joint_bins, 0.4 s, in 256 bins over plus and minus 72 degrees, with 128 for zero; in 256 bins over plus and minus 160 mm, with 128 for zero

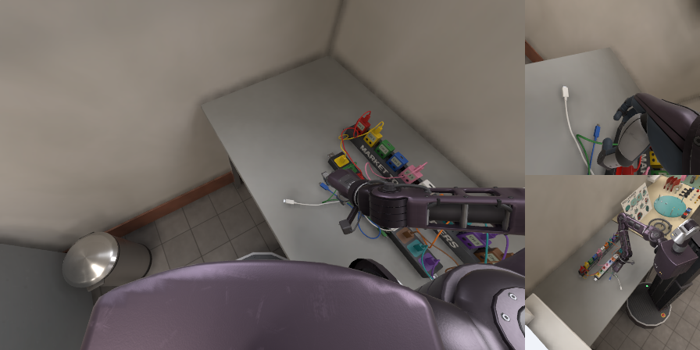R joints 73 74 -123 141 -1 -53 70, 336 -197 897, 13 -13 -98, 87 49 5, 20, tips 13 17 91, 14 62 91, 5 36 63, -8 34 55, -17 33 50. Torso joints 731. Base. Head 0 63. Camera 112 -3 1432, 45 0 -89, 0 -100 0

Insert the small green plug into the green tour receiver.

119 124 128 121 117 129 135 63 128 128 128 128 128 128 128 128 128 128 128 128 128 128 128 128 128 128 128 128 128
